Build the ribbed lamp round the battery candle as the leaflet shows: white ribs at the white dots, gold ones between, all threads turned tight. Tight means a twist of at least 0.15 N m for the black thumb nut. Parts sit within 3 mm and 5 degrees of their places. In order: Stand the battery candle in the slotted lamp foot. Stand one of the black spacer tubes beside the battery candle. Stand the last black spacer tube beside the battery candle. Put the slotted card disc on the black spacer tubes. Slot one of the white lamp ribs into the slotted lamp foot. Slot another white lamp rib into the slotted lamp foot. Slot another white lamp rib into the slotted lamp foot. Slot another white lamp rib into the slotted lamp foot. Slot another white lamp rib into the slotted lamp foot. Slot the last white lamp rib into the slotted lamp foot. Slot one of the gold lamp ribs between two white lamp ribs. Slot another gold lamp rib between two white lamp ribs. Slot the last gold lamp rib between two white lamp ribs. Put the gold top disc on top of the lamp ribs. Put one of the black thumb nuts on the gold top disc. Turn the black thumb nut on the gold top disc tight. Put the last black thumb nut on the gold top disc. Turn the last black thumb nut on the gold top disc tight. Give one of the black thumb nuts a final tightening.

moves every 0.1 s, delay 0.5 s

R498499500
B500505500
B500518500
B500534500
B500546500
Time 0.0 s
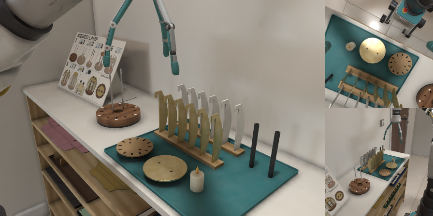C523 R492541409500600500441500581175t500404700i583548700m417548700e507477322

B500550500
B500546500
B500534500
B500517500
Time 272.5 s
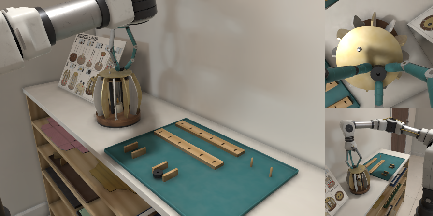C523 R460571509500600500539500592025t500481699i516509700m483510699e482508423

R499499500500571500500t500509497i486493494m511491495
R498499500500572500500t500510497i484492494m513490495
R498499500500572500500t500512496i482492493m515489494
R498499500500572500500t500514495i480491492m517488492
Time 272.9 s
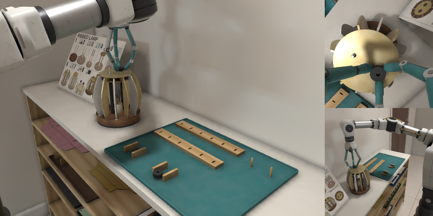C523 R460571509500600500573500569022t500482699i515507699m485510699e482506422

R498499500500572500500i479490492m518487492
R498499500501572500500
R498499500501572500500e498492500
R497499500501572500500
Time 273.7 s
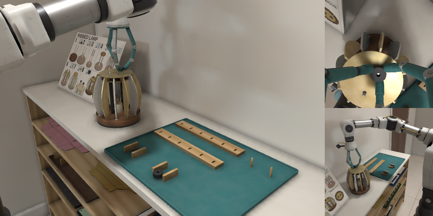C523 R460571509500600500560500420020t500484698i514507699m486510699e481503422

R498499501501541500500
R498499501501539500500
R498499501500538500500
R498499501500538500500i477493491m517485492
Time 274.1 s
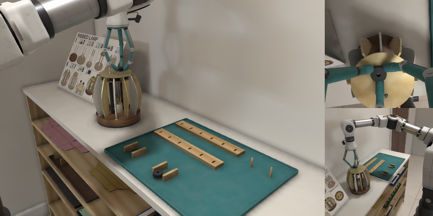C523 R460571509500600500486500401020t500484698i515506699m486510699e480500422

R498499502500538500500
R498499502501538500500
R498499502501539500500
R498499501500539500500t500513496m514483493e497492499
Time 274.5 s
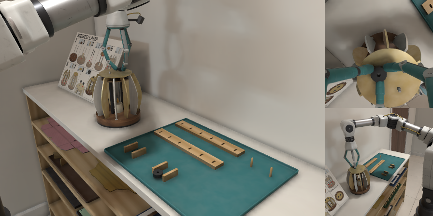C523 R460571508500600500441500419020t500484698i515506699m486510699e480499422

R498499501500537500500
R498499500500499500500i475495491m512482493
hold
R499499500i474497491m510482493
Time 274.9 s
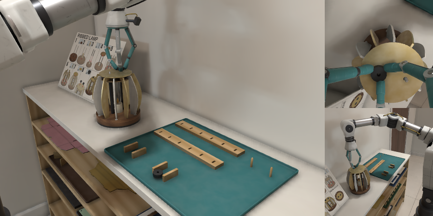C523 R460571509500600500412500453020t500484698i515507699m488511698e479497422

hold
Ri476494492m513482493
hold
R498499501500503500500
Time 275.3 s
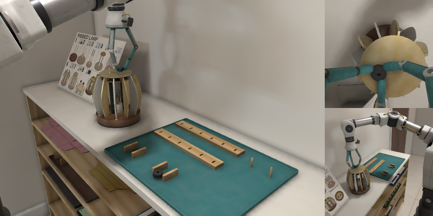C523 R459571509500600500403500475020t500483698i515506699m489511698e479496421

R498499501500507500500
R498499501500510500500
R499499501500511500500
R499499501500512500500
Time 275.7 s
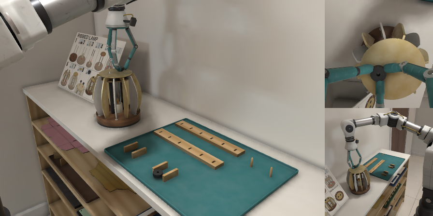C523 R460571508500600500405500467020t500483698i514507699m487510698e479496421

R499499501500512500500
R498499501500511499500
R498499501500508499500i476495491m512480493
R499499500500497500500
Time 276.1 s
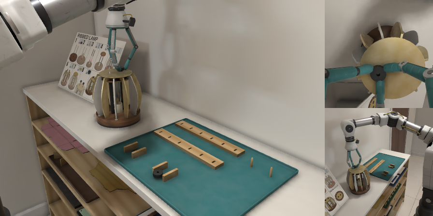C523 R459571508500600500403500476020t500483698i514506699m487510698e479496421

R499499500
hold
hold
hold
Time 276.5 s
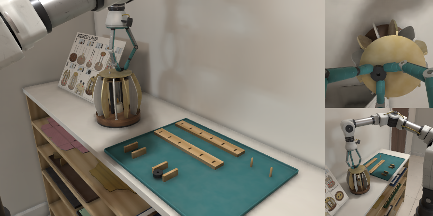C523 R459571509500600500401500488020t500483698i515506699m488510698e478495422

R499499501500505500500i476496491m511480492
R499499501500508500500
R499499501500511500500
R498499500500512500500
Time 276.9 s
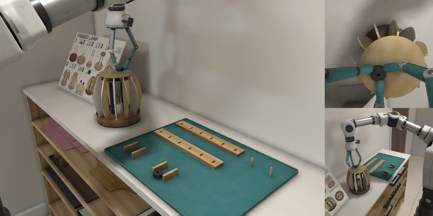C523 R459571508500600500402500483020t500483698i514506699m487510698e479496421

R499499500500499500500t501514496m511478493
hold
hold
hold
hold
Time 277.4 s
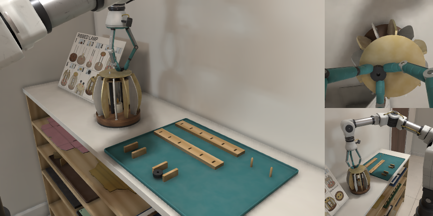C523 R459571508500600500400500491020t500483698i514506699m487510698e479495421

Rt501512496i481495493m511483493
Rt500505499i492499498m504492498
Rt500499500i500501500m499500500
Ri501501500m499500500
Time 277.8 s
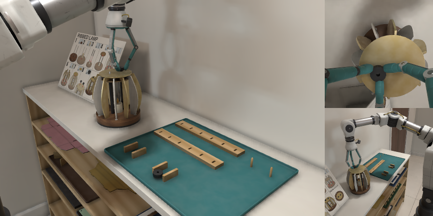C523 R459571508499600500401499488020t500483699i514507699m486509699e479496421

Rt500498500i501501500m498500500
Rt500498500i501501500m498500500
Rt500497500i502501500m497500500
Rt500499500
Rt500499500i502502500
Rt500499500i502502500m498500500
hold
R498491500t500499500i501501500
R498481500m499500500
R499473497
R500472493500499500500
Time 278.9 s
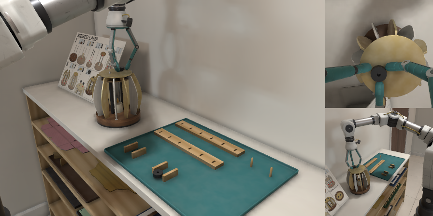C523 R460571508499600500401499488029t500479699i518510699m482511699e479496421

R505480480500497500500t500499500
R510490467500495500500
R516504451500493500500
R520515439500491500500
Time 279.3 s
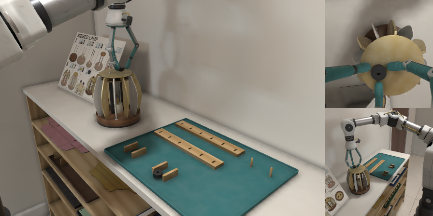C523 R460567508500600500401500489032t500477699i520511699m480511699e478493421

R522522432500489500500
R522526430499488500500
R522527430499487500500
R522527430499487500500e524514435
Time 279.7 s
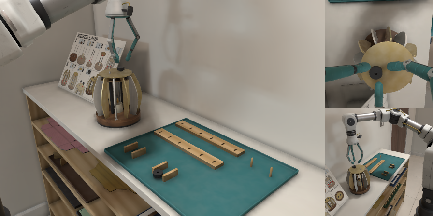C523 R462562501500600500401500485033t500477699i520511699m480511699e484490411

R522527430499486500500
R522527430499486500500
R522527430499486500500
R522528431499487500500
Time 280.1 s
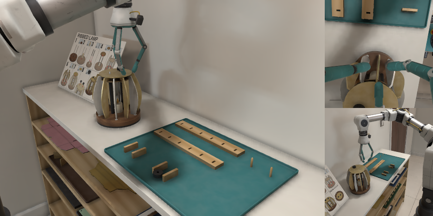C523 R470569478500600501404500472033t500477699i520511699m480511699e496494389

R522528430499487500500e501522428
R522527430499487499500e496523425
R522528431499487499500e490522427
R521530432499488499500
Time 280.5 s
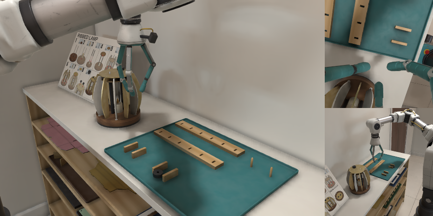C523 R479579454500600501410500457033t500477699i520511699m480511699e503500365

R519534441499490500500
R515536452499491500500
R509535468499494500500
R504531483499496500500
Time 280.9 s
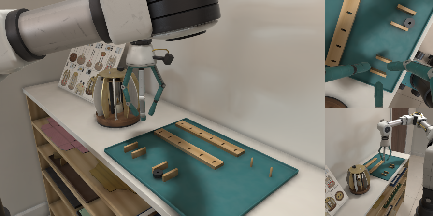C523 R487589430500600501418500443033t500476699i520511699m480511699e502507340

R501520494
R499510499
hold
hold
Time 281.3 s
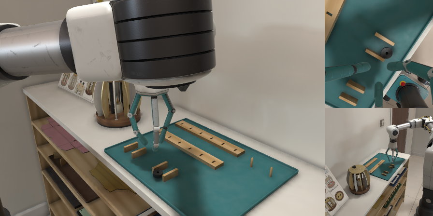C523 R494601410500600500425500434033t500477699i520511699m480511699e498516322

hold
R499507501t500497500i503502500m497502500
R499514501e500503498
R499518500500500499500e500505498
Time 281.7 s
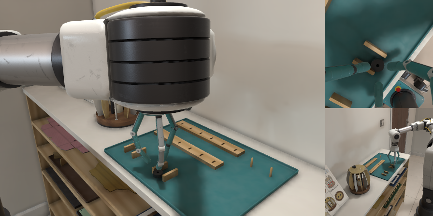C523 R495608407500600500427500432033t500477699i520511699m480511699e497518321

R500516500e500505498
R499515500e500506498
R499512500e500505498
R499508501e500503498
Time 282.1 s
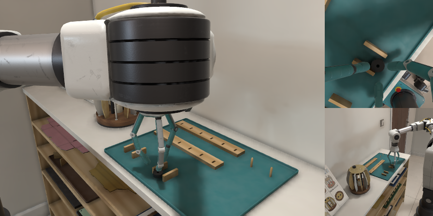C523 R495610408500600500427500432038t500474699i522512699m478513699e498519321

Re499501497
hold
hold
hold
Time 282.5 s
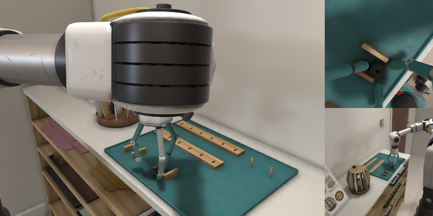C523 R495616407500600500427500432040t500474699i523513699m477513699e498520322

Rt500504500i496498500m504498500
Rt500510500i491495500m509495500
Rt500506500i495498500m505497500
Rt500503500i494497499m505497499
Rt500507498i489494497m510494497
